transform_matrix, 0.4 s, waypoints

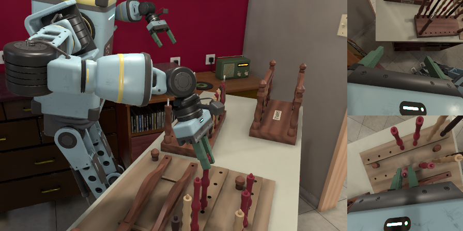R 395 -591 186, 36 -22 -91, -53 -85 0, 16. L 339 350 296, 49 -42 -76, -64 -76 0, 110. Base. Camera 265 -1178 585, 7 90 -42, 100 -7 2
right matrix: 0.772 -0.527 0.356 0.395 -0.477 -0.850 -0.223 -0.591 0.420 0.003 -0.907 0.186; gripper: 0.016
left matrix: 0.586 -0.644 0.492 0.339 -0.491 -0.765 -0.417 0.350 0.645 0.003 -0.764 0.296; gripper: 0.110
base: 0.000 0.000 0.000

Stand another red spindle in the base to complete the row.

right matrix: 0.777 -0.519 0.358 0.423 -0.470 -0.855 -0.218 -0.535 0.419 0.001 -0.908 0.230; gripper: 0.000
